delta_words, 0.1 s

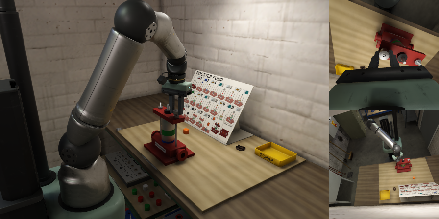R 43 371 966, 0 100 0, -82 0 57, 28. Base. Camera 597, 0 35 94, 100 1 0

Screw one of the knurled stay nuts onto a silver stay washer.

R down 4 ccw 1 close 28
